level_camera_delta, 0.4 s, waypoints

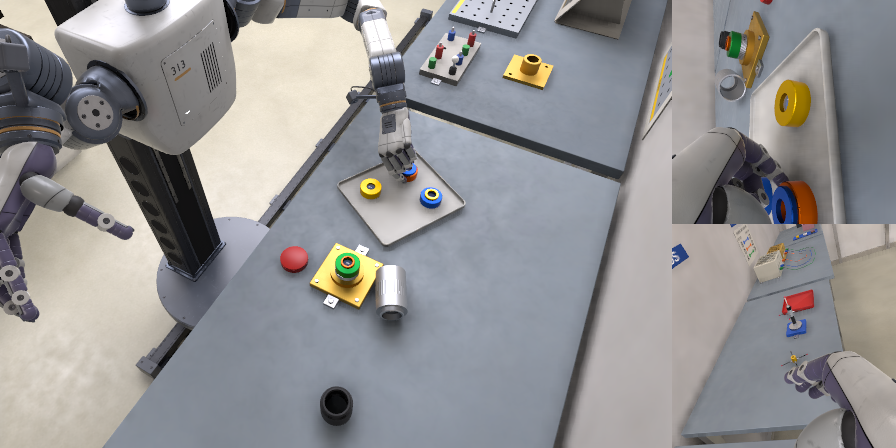R -269 431 263, 66 57 -49, -64 7 -77, 96, tips 15 -12 123, 21 106 124, 4 106 125, -13 107 122, -28 104 102. L 160 822 763, 51 84 -20, 36 0 93, 28, tips 15 -15 124, 15 -74 126, 6 -43 73, -10 -40 66, -21 -39 59. Base. Camera 842, 0 80 60, 100 0 0

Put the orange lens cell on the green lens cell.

L492483483500500500484t501484498i502516497m500500495r500500495l501500496 B500500500
